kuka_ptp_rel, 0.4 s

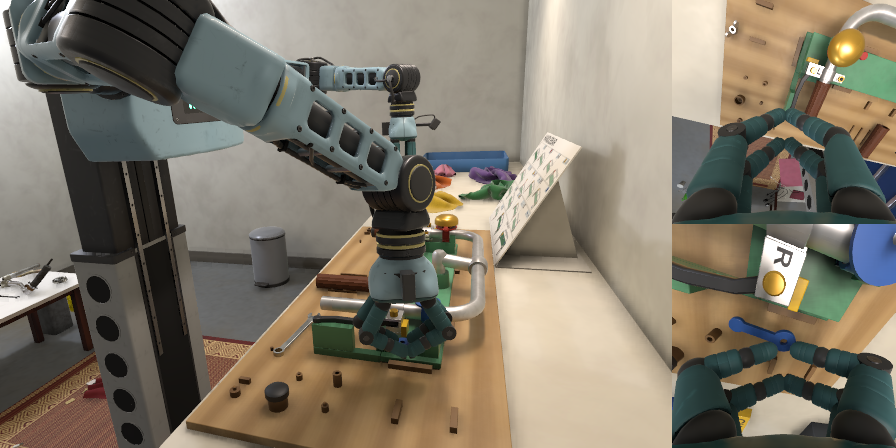R joints 88 34 -121 89 -98 63 -138, 492 -207 55, 4 -12 -99, 95 30 1, 10, tips 19 -13 109, 19 13 109, -19 5 108, -19 -6 108. L joints 78 84 -84 114 -93 85 -45, 404 367 205, 0 0 -100, 25 -97 0, 0, tips 19 8 131, 19 -5 130, -19 -6 130, -19 7 131. Torso joints 749. Base. Camera 564 -675 364, -30 92 -26, 95 30 -6

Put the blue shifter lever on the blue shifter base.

R: PTP_REL {A1 3.23, A2 -0.53, A3 3.57, A4 2.32, A5 4.22, A6 5.99, A7 20.49}
R: GRIP(0.0)
L: GRIP(0.3)
